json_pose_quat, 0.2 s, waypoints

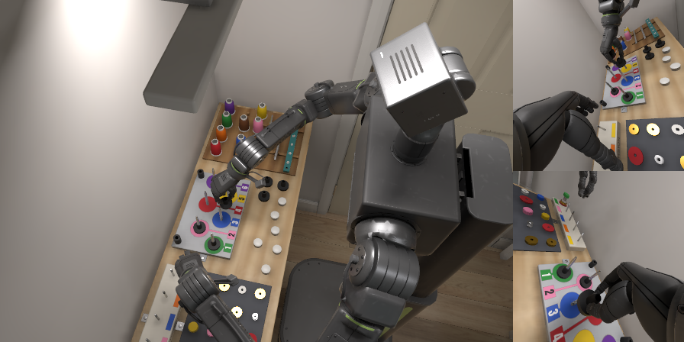R 457 -72 131, -1 0 -100, 82 58 -1, 5, tips 13 25 104, 13 49 105, 5 37 56, -8 34 50, -18 33 45. L 452 189 196, 0 0 -100, -57 82 0, 81, tips 13 10 103, 18 -89 104, 3 -89 105, -11 -90 102, -24 -88 86. Base. Camera 236 504 1201, 12 -54 -83, -98 -21 0
{"right": {"position": [0.457, -0.072, 0.131], "rotation": [0.001, -0.460, -0.888, 0.003], "gripper": 0.005, "thumb": [0.013, 0.025, 0.104], "index": [0.013, 0.049, 0.105], "middle": [0.005, 0.037, 0.056], "ring": [-0.008, 0.034, 0.050], "little": [-0.018, 0.033, 0.045]}, "left": {"position": [0.452, 0.189, 0.196], "rotation": [0.001, 0.301, -0.954, -0.001], "gripper": 0.081, "thumb": [0.013, 0.010, 0.103], "index": [0.018, -0.089, 0.104], "middle": [0.003, -0.089, 0.105], "ring": [-0.011, -0.090, 0.102], "little": [-0.024, -0.088, 0.086]}, "base": [0.000, 0.000, 0.000]}

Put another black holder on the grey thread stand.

{"right": {"position": [0.474, -0.060, 0.134], "rotation": [-0.001, -0.452, -0.892, 0.001], "gripper": 0.000, "thumb": [0.014, 0.036, 0.101], "index": [0.015, 0.038, 0.101], "middle": [0.005, 0.037, 0.055], "ring": [-0.008, 0.034, 0.048], "little": [-0.017, 0.033, 0.044]}}
